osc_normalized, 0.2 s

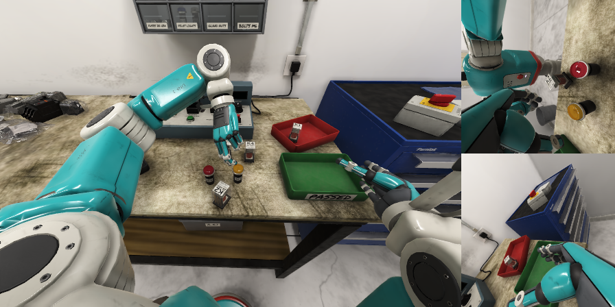R 358 -8 1046, 56 82 -14, 73 -56 -39, 63, tips 10 -8 81, 14 69 82, 3 70 83, -8 70 80, -19 69 68. L 303 187 1007, 24 -42 -88, 92 38 7, 48, tips 10 -2 82, 16 -60 83, 4 -60 83, -7 -27 43, -14 -26 39. Camera 110 52 1226, 58 44 -69, 60 -80 0

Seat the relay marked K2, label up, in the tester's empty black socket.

[0.000, 0.000, 0.000, 0.000, 0.000, 0.000, -1.00, 0.000, 0.000, 0.000, 0.000, 0.000, 0.000, 0.000, 0.000, 0.000, 0.000, 0.000, 0.000, 0.000, 0.000, 0.000, -0.236, 0.043, -0.014, 0.046, 0.067, -0.286, -0.51, 0.000, 0.000, 0.000, 0.000, 0.000, 0.000, 0.000, 0.000, 0.000, 0.000, 0.000, 0.000, 0.000, 0.000, 0.000]
